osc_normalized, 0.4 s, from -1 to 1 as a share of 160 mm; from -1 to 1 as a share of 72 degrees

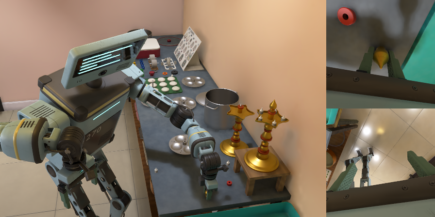R 373 -374 383, 0 0 -100, 0 -100 0, 110. L 593 156 19, 0 1 -100, 71 -71 0, 29. Base. Camera 994 -837 1169, -46 71 -54, 84 55 0

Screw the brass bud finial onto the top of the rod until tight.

[0.000, 0.000, 0.000, 0.000, 0.000, 0.000, -1.00, -0.002, 0.006, 0.116, 0.000, 0.000, 0.000, 1.00, 0.000, 0.000, 0.000]
